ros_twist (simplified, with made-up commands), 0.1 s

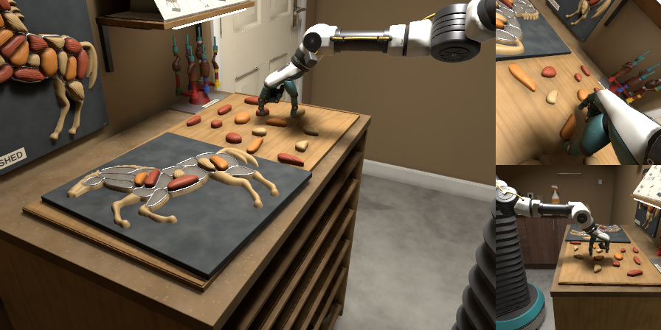R 444 -646 55, 0 0 -100, 98 -20 0, 48, tips 15 4 125, 15 90 125, 6 44 75, -10 40 66, -22 39 59. Base. Camera 540 439 471, -1 -88 -47, -100 2 -1

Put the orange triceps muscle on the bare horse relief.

twist: {linear: {x: 0.008, y: -0.001, z: -0.052}, angular: {x: 0.00, y: 0.00, z: 0.04}}
gripper: {position: 0.048}
thumb: {thumb_x: 0.000, thumb_y: 0.000, thumb_z: 0.000}
index: {index_x: 0.000, index_y: 0.000, index_z: 0.000}
middle: {middle_x: 0.000, middle_y: 0.000, middle_z: 0.000}
ring: {ring_x: 0.000, ring_y: 0.000, ring_z: 0.000}
little: {little_x: 0.000, little_y: 0.000, little_z: 0.000}
cmd_vel: {linear: {x: 0.000, y: 0.000}, angular: {z: 0.00}}
